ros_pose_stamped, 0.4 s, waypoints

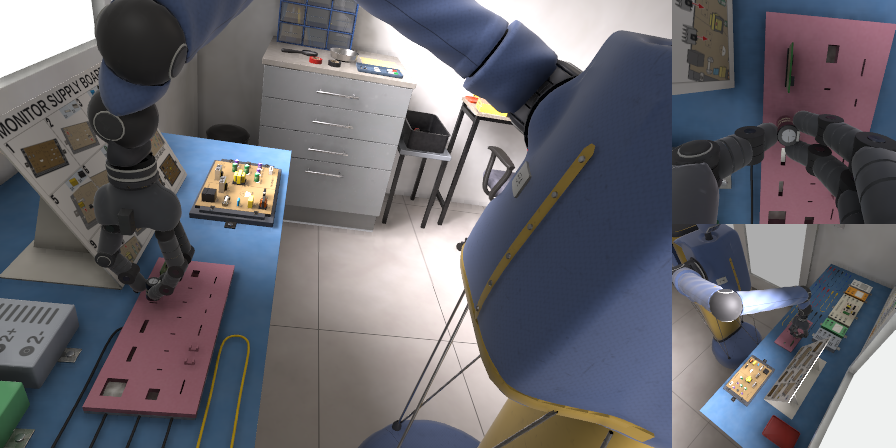R 692 101 60, -5 -1 -100, -99 -15 5, 9, tips 0 -16 176, 15 18 178, -15 12 177. Camera 427 577 531, 0 -84 -53, -98 -11 17
pose: {position: {x: 0.6917, y: 0.1010, z: 0.0596}, orientation: {x: 0.758, y: -0.651, z: -0.014, w: 0.019}}
gripper: {position: 0.0087}
thumb: {thumb_x: 0.0000, thumb_y: -0.0162, thumb_z: 0.1759}
index: {index_x: 0.0152, index_y: 0.0179, index_z: 0.1777}
middle: {middle_x: -0.0152, middle_y: 0.0121, middle_z: 0.1772}

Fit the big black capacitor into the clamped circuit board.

pose: {position: {x: 0.6920, y: 0.1018, z: 0.0802}, orientation: {x: 0.758, y: -0.651, z: -0.014, w: 0.019}}
gripper: {position: 0.0000}
thumb: {thumb_x: 0.0000, thumb_y: -0.0044, thumb_z: 0.1710}
index: {index_x: 0.0152, index_y: 0.0070, index_z: 0.1738}
middle: {middle_x: -0.0152, middle_y: 0.0049, middle_z: 0.1742}
